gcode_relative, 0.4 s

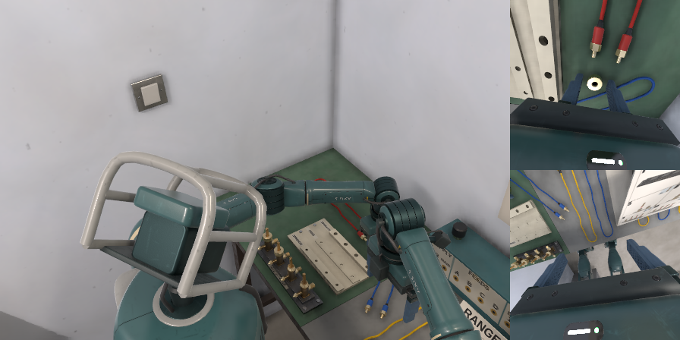R 413 -51 267, 0 0 -100, 0 -100 0, 110. L 602 232 18, 0 0 -100, 100 3 0, 44. Base. Camera -5 -517 1096, 26 73 -64, 92 -39 -8

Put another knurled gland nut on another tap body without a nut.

T2 G91 G1 X-0.2 Y-0.2 Z-1.2 A0.0 B0.0 C0.0 S13.7
